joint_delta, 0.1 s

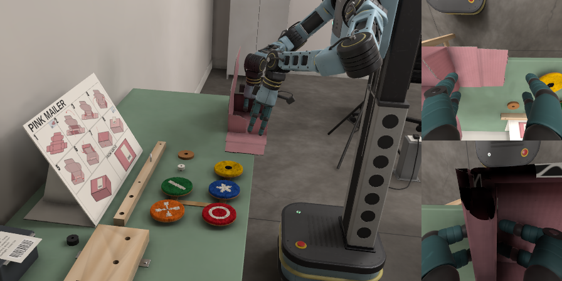R joints 39 20 -73 89 40 -89 -26, 404 -64 757, 2 -9 -100, 1 100 -9, 15, tips 19 -14 106, 19 17 109, -19 14 105, -19 -12 104. L joints 33 79 -63 132 50 -67 -32, 370 278 863, 25 -1 -97, 0 100 -1, 112, tips 18 64 131, 19 -64 131, -19 -64 131, -19 64 132. Torso joints 735. Base. Camera 358 1616 1432, 11 -89 -44, -99 -14 3

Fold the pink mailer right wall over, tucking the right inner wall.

R503515512544508483511564t500471523i500545521m500538526r500465526 L452589475474599657407478t500488500i500511500m500512500r500489500 B500500500
